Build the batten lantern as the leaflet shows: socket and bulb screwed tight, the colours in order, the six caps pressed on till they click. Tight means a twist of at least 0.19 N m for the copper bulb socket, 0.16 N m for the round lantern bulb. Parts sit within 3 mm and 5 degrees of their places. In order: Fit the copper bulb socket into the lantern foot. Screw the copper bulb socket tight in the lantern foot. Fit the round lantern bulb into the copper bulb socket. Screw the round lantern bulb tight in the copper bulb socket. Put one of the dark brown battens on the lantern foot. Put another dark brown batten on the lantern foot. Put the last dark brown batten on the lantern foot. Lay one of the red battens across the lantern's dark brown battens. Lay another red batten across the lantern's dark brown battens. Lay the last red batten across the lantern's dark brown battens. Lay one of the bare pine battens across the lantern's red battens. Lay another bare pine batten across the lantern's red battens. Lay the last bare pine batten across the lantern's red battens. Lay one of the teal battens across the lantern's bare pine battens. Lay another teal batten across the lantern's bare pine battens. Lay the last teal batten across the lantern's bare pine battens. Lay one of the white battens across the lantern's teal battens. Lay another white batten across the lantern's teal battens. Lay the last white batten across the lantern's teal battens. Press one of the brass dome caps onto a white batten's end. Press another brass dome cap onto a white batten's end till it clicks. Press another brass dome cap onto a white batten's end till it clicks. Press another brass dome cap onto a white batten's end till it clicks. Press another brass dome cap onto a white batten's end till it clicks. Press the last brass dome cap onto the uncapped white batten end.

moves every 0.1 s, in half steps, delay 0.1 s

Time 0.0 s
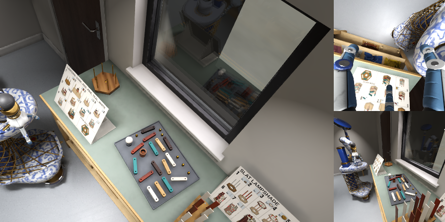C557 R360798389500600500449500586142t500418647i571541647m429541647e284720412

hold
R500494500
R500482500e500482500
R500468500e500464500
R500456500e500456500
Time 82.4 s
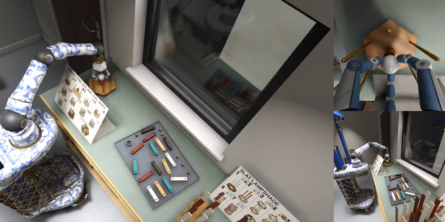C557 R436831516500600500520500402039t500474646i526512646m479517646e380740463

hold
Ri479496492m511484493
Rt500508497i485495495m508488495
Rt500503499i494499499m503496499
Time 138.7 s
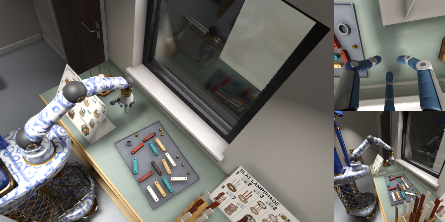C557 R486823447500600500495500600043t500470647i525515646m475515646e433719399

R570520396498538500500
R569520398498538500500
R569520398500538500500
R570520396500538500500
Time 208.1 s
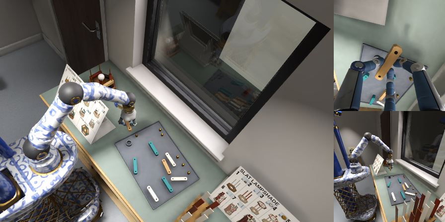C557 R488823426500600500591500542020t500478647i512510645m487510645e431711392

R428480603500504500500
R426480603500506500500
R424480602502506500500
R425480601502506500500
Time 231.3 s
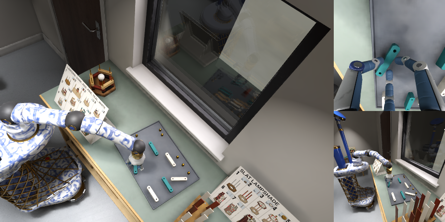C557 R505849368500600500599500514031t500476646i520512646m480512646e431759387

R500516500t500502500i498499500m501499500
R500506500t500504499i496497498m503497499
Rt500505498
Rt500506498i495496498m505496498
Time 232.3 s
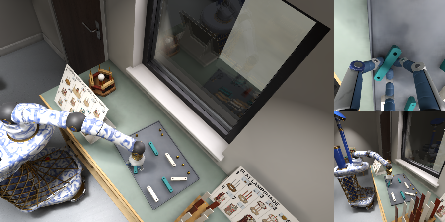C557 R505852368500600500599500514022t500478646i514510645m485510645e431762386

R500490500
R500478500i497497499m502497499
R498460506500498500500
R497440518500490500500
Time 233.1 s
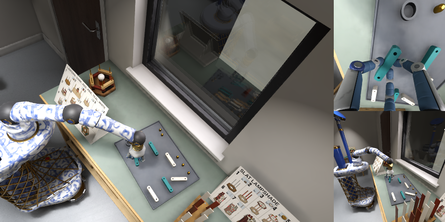C557 R505838379500600500594500535022t500478646i513510645m486510645e429749392

R487474621499430502500
R485474620499430502500
R481474621500432500500
R475474620500432500500
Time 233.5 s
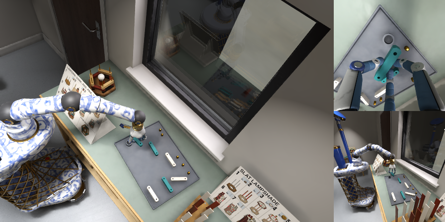C557 R503832406500600500562500578022t500478646i513510645m486510645e426742403

R474474617500430500500
R472476617500430500500
R468476616501432502500
R461474616501432502500
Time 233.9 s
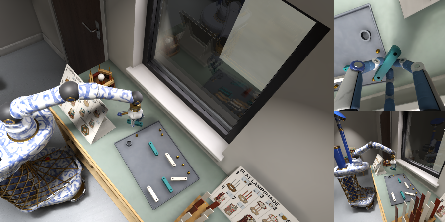C557 R497827432501600500514500599021t500478646i513510645m486510645e422737414

R460474616500432500500i499496499
R456474613500430500500
R453476610500430500500
R451476609502432501500
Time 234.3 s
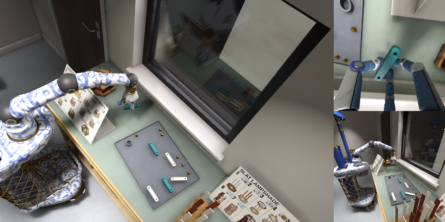C557 R489821458500600500461500592021t500478646i513510645m486510645e419735423

R445474608502432501500
R443474607500432500500
R440476604500432500500
R436478603500430500500
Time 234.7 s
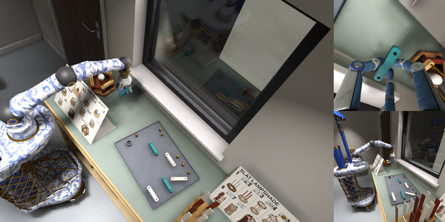C557 R477816482500600500420500559021t500478646i513510645m486510645e415734433

R432482602502430501500
R429490599502430501500
R430496595500434500500
R434498588500440500500
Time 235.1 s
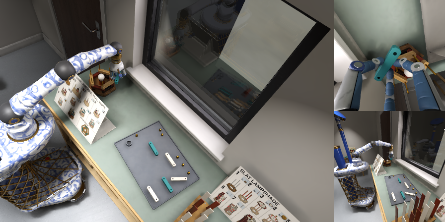C557 R462812505500600500400500509021t500478646i513510645m486510645e410737444

R450506565502454501500
R472518536502474501500
R488518513500490500500
R497508503
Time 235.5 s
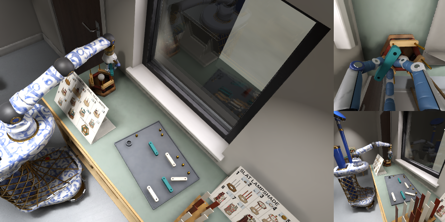C557 R451814519499600500403499475021t500478646i513510645m486510645e406742453

hold
hold
hold
R499502498
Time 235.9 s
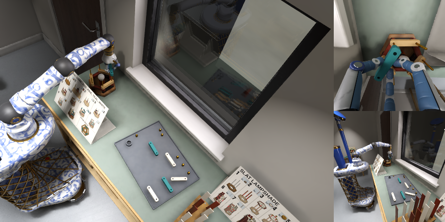C557 R451815520500600500404500474021t500478646i513510645m486510645e406743453

R498506493
R497508495
R499508498
R500512500
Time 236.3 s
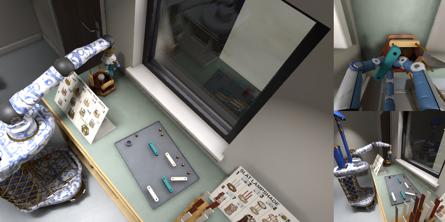C557 R451816519500600500403500474021t500478646i513510645m486510645e406742452

R500512500
R500508500
hold
hold
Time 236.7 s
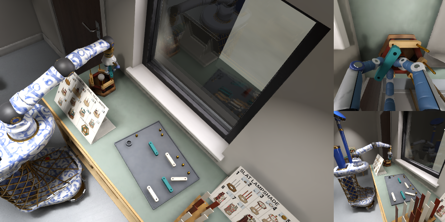C557 R451818519500600500403499474021t500478646i513510645m486510645e406742452

R500526500501500498500
R500550500
R502554501
R502544501
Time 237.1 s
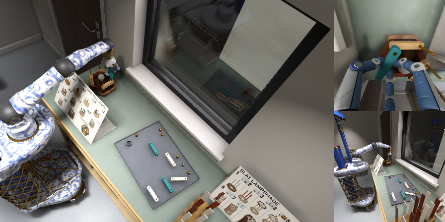C557 R450824519500600500403500474021t500478646i513510645m486510645e407744452

R500524500
hold
hold
hold
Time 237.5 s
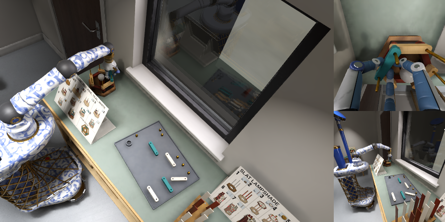C557 R451830519500600500403500474021t500478646i513510645m486510645e408746453

Rt500502499i499498499m501498499
Rt500499500i500499500m500499500
Ri501500500m499500500
Rt500498500i502501500m498501500
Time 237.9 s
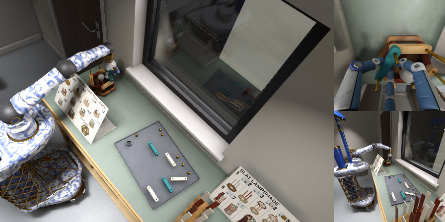C557 R450830519500600500403500474022t500477646i513510645m486511645e408746453

Rt500498500i503501500m497501500
Rt500497500i503501500m497501500
Rt500494500i510504501m491503501
Ri511504501m490503501
Rt500497500i508503501m493502501
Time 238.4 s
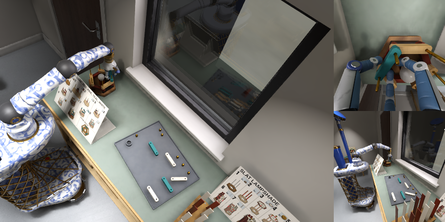C557 R451830519500600500403500474035t500472646i520514646m480513645e408746453

Ri504501501m496501501
R500488500
R500464500
R502436492500504500500
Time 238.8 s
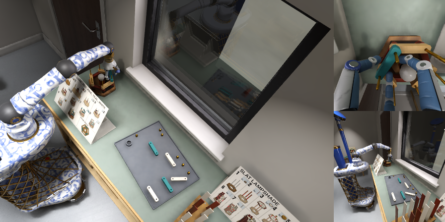C557 R451828519500600500403500474044t500470646i526515647m474515646e408746453

R509414482500512500500
R526426455499528502500
R548468419499552502500
R562500396499568502500
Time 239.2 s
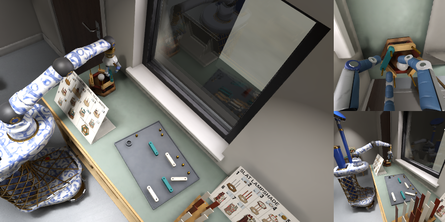C557 R455813512500600500401500490044t500470646i526515647m474515647e407738448

R566512391500572500500
R564518391500572500500
R562522390499572502500
R560522388499572502500
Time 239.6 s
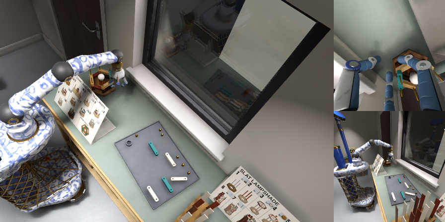C557 R469816488500600501410500544044t500470646i526515647m474515647e411731435

R558524387500572500500
R556522387498572499500
R555522386498572499500
R552524388500572500500
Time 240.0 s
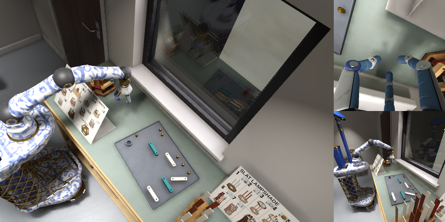C557 R481821462500600500447500585044t500470646i526515647m474515647e415729425

R551524385500572500500
R551524383500570500500
R551522385500570500500
R547522384500572500500
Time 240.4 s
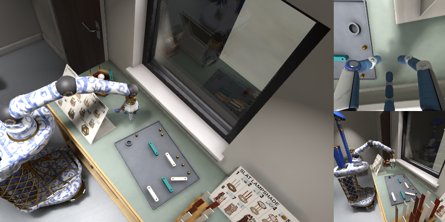C557 R493827437500600500500500600044t500470646i526515647m474515647e419732416

R545524382500572500500
R543524381500572500500
R541524381498572499500
R538526386498568499500
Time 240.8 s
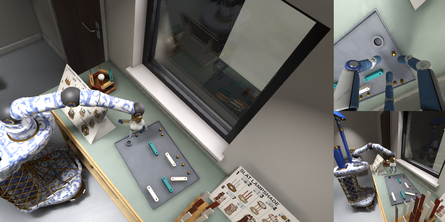C557 R502832410499600501554500584044t500470646i526515647m474515647e425740407

R535530396501562498500
R526532424501546498500
R512534462498522499500
R503528488498506499500
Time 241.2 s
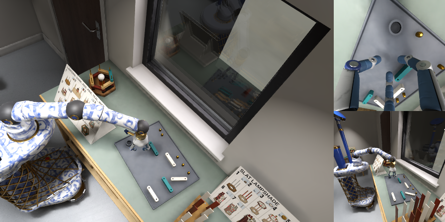C557 R509839391499600501583500556044t500470646i526515647m474515647e430753398

hold
R500502500501500498500
hold
hold
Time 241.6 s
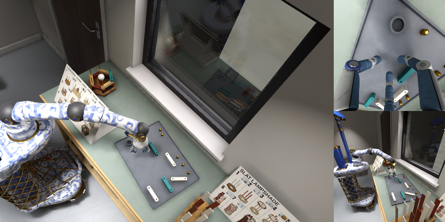C557 R509842390500600500583500555044t500470646i526515647m474515647e431756397

B500499500
B500493500
B500485500
B500477500
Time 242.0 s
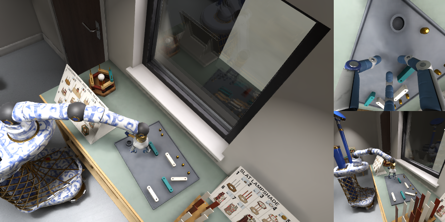C557 R510841389500600500583500555044t500470646i526515647m474515647e432755396

B499470500
B499464500
B499459500
B499455500
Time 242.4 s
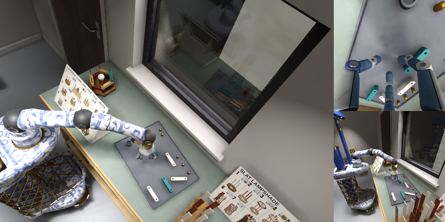C557 R520841378500600500583500555044t500470646i526515647m474515647e440755387

B500452501
B500451501
B499451500
B499452500
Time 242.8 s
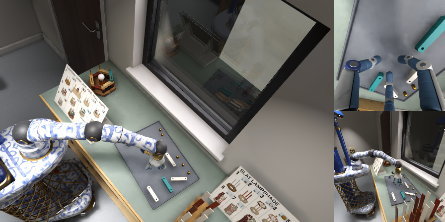C557 R535842363500600500583500556044t500470646i526515647m474515647e455755372

B499455500
B499460500
B499465500
B500471500
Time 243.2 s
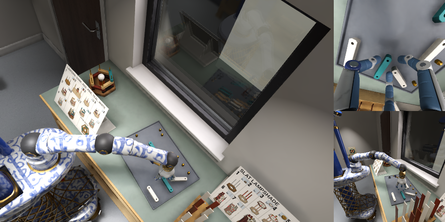C557 R547842349500600500583500556044t500470646i526515647m474515647e468755358

B500478500
B500486500
B500494500
hold
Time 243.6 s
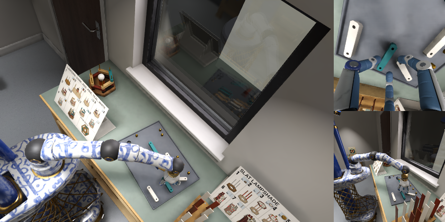C557 R553842343500600500583500556044t500470646i526515647m474515647e475755351

hold
R504506493
R507510487
R504508491
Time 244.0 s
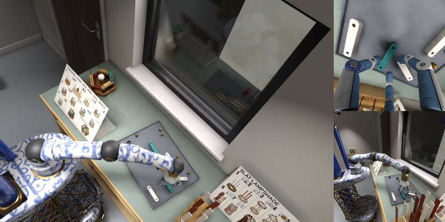C557 R554842342500600500583500556044t500470646i526515647m474515647e476756350

hold
hold
R500512500500502500500t500502500i497498500m502499500
R500526500t500508500i492495500m507496500
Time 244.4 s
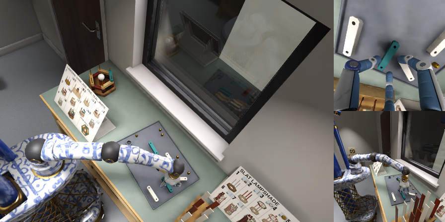C557 R554843342500600500583500555044t500470646i526515647m474515647e476758349

R502532501t500502500i498498499m502499500
R500530500t500505499i494496498m506496498
R500520500t500503500i496498500m503498500
R500510500t500504500m504498500
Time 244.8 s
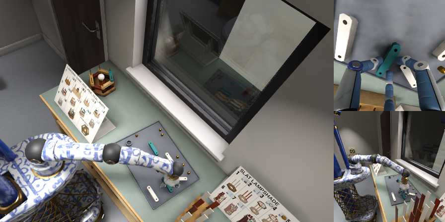C557 R554850342500600500584500555032t500476646i520512646m479512646e477763349

R500504500t500499501i497498501
Rt500501499i499499499m501499499
Rt500505498i495496497m504497498
Rt500506498m505497498
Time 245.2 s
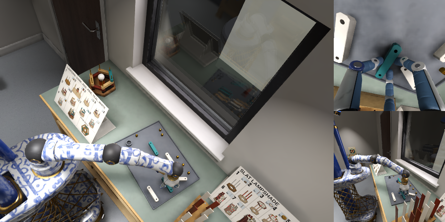C557 R554851342500600500584500555027t500476646i517510646m482511646e477763349

Rt500506498m505497498
Rt500506498m503496498
Rm501496499
Rt500506498i499496499
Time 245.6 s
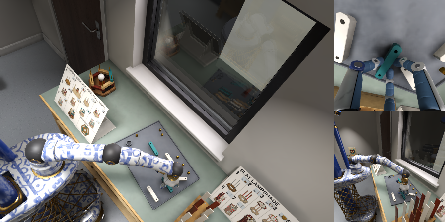C557 R554851342500600500584500555022t500478646i514510645m486510645e477763349

Rt500505498i497497498m502497499
R500496500
R500492500
R500482500
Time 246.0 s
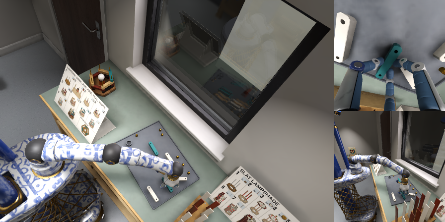C557 R554850342500600500584500555021t500478646i513510644m486510645e477763349

R498468501i500497500
R490448514500498500500
R479436534500496500500
R458450565499492502500
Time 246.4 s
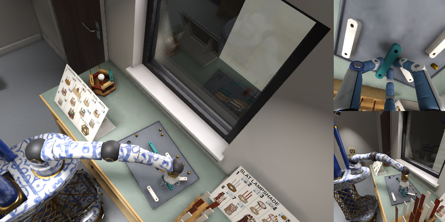C557 R553842344501600500583499556021t500478646i513510645m486510645e476757350

R440468594499488502500
R433478606499486502500
R431480606499486502500
R431480606499488502500
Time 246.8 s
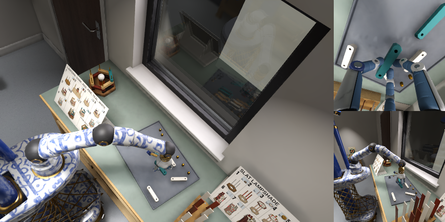C557 R540835364500600500578500563021t500478646i513510645m486510645e468737360

R429480605499488502500
R429480605499486502500
R427480605499486502500
R427480605501486502500i500496499m501496499
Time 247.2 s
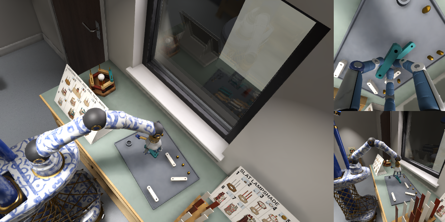C557 R525831388500600499571500571021t500478646i513510645m486510645e458725371

R428480603502486501500
R426480602500488500500
R424480602499488502500
R424482602499486502500
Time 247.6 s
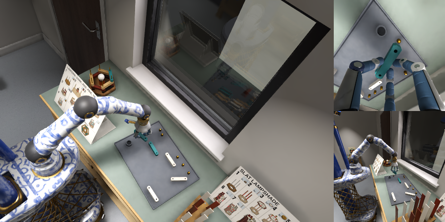C557 R508826411501600500563500577021t500477646i513509645m486510645e448718380

R424482600501486502500
R424480600501486502500
R422480600499486502500
R422480600500488500500
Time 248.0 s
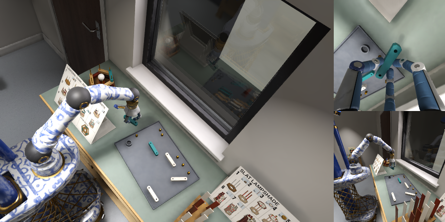C557 R492822433500600500555500584021t500477646i513509645m486510645e440715389

R422480600502488501500
R418480599502486501500
R418480599500486500500
R419480597500486500500
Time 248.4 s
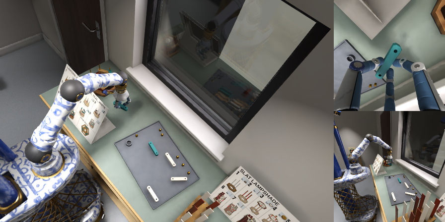C557 R474818455500600500546500589021t500477646i513509645m487510645e432715397

R419482595499486502500t500506498i501496500m500495499
R417482594501486502500
R417482596502488501500
R415484594502488501500
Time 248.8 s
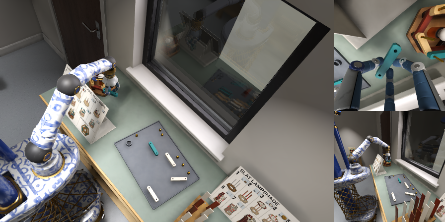C557 R456813477500600499537501593021t500477646i513509645m486509645e425719407

R415488594500486500500
R421492589500486500500
R428496576502490501500
R452508549502494501500
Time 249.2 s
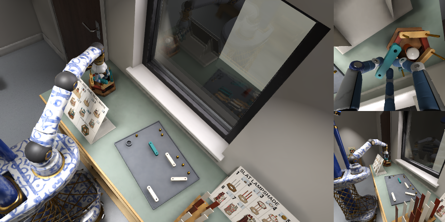C557 R438811497500600499527501596021t500477646i514509645m486509645e418730420

R477518525502496501500
R493514511
hold
hold
